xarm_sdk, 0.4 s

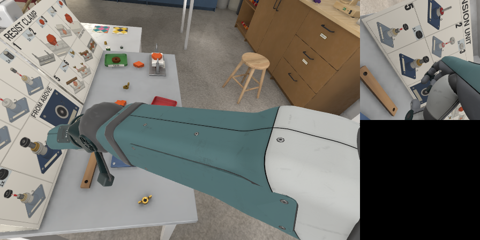R 138 666 132, 42 23 -88, -44 90 2, 23, tips 16 21 106, 16 74 108, 6 43 74. Base. Camera -2 374 539, 63 20 -75, 42 -90 11
arm.set_servo_cartesian([138.4, 665.6, 131.6, 178.4, 28.9, -154.6])
arm.set_gripper_position(203)
arm.move_thumb(16.2, 20.7, 106.5)
arm.move_index(16.5, 73.8, 107.6)
arm.move_middle(6.3, 43.4, 74.0)
base.move(0.0, 0.0, 0.0)

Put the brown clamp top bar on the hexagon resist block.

arm.set_servo_cartesian([136.6, 666.4, 56.1, 179.8, 27.8, -153.9])
arm.set_gripper_position(204)
arm.move_thumb(16.3, 20.3, 106.2)
arm.move_index(16.0, 73.4, 107.2)
arm.move_middle(6.3, 43.4, 74.2)
